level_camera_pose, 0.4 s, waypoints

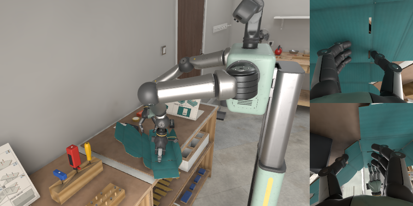R -65 776 1305, 3 83 -56, 100 1 6, 58, tips 0 -42 145, 23 33 146, 0 33 147, -23 33 146. L 2 803 1057, -9 100 3, -7 3 -100, 49, tips 0 34 145, 23 -33 146, 0 -33 146, -23 -33 146. Base. Camera 1654, -1 40 92, 100 3 0
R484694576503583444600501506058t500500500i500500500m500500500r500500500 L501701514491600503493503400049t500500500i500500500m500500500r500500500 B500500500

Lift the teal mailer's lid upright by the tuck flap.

R495696567503588453600500507045t500514499i500499500m500499500 L501703514490599504493503400056t500506501i500488502
